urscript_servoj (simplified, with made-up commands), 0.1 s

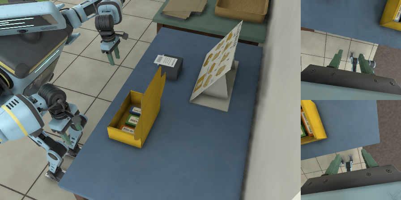R joints 140 57 -96 127 95 -89 70, 436 -237 923, 15 0 -99, 0 -100 0, 63. L joints 142 64 -94 140 -82 90 -103, 370 243 922, 14 0 -99, 0 -100 0, 49. Torso joints 320. Base. Camera 938 -679 1755, -26 63 -73, 93 37 -1
right: servoj([2.4522, 0.9949, -1.6717, 2.2208, 1.6637, -1.5450, 1.2205])
right: rq_move(109)
left: servoj([2.4812, 1.1094, -1.6470, 2.4465, -1.4366, 1.5636, -1.8051])
left: rq_move(141)
set_torso([0.320])
set_base([0.000, 0.000, 0.0000])

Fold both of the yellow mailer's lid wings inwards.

right: servoj([2.4524, 0.9964, -1.6715, 2.2211, 1.6646, -1.5450, 1.2195])
left: servoj([2.4820, 1.1079, -1.6465, 2.4463, -1.4347, 1.5644, -1.8035])
set_base([0.000, 0.001, 0.0005])
